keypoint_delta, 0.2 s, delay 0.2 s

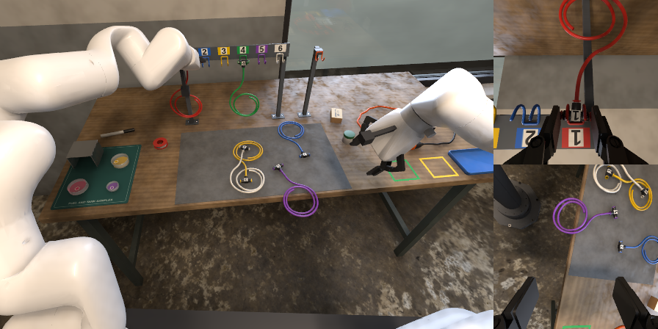R 323 515 507, -42 90 11, -29 -25 92, 89. L -202 411 836, -10 57 81, -99 0 -11, 39. Camera 704, 0 73 68, 100 0 0

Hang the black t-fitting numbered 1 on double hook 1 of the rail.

R500500500 L500510503484499500515499503
